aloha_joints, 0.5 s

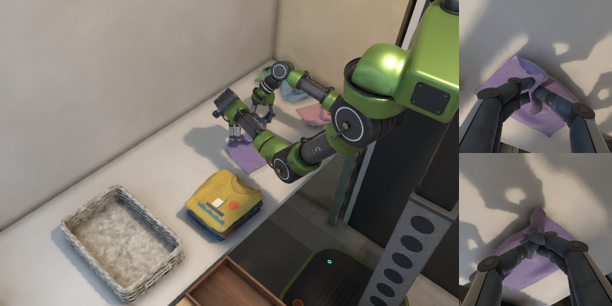R joints -4 15 88 28 -75 143, 585 -130 888, -9 6 -99, -74 -68 3, 0, tips 0 -4 141, 12 0 142, -12 7 144. L joints -16 25 72 33 -73 133, 606 2 882, -11 -5 -99, 47 -88 -1, 0, tips 0 7 142, 12 -9 144, -12 -8 144. Torso joints 687. Base. Camera -140 978 2050, 44 -54 -72, -77 -64 1
[-0.273, 0.432, 1.249, 0.582, -1.281, 2.318, 0.00, 0.000, 0.007, 0.142, 0.012, -0.009, 0.144, -0.012, -0.008, 0.144, -0.065, 0.253, 1.535, 0.484, -1.314, 2.495, 0.00, 0.000, -0.004, 0.141, 0.012, 0.000, 0.142, -0.012, 0.007, 0.144, 0.687, 0.000, 0.000, 0.000]

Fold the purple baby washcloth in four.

[-0.282, 0.294, 1.447, 0.600, -1.253, 2.226, 0.00, 0.000, -0.016, 0.128, 0.012, 0.011, 0.135, -0.012, 0.010, 0.135, -0.098, 0.090, 1.734, 0.426, -1.187, 2.534, 0.00, 0.000, 0.016, 0.128, 0.012, -0.011, 0.135, -0.012, -0.012, 0.134, 0.687, 0.000, 0.000, 0.000]
